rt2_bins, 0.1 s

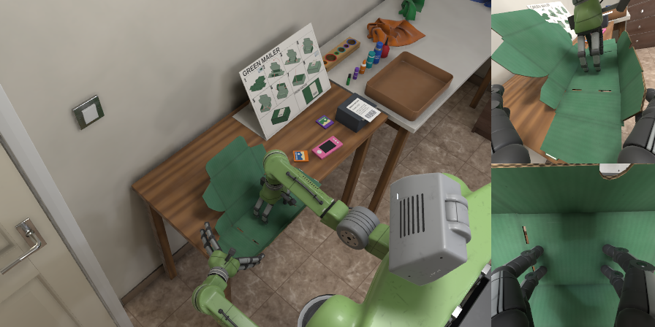R 536 -180 797, 1 0 -100, -4 100 0, 89, tips 19 -53 146, 18 53 147, -18 53 146, -18 -52 147. L 526 19 839, 44 -84 -32, -88 -34 -33, 126, tips 18 101 127, 18 -101 129, -18 -102 129, -18 102 129. Base. Camera -2 523 2182, 42 -45 -79, -72 -69 0

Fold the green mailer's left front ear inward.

0 128 128 128 128 128 128 65 128 128 128 128 128 128 128 128 128 128 128 128 136 129 128 128 127 135 0 128 128 128 128 128 128 128 128 128 128 128 128 128 128 128
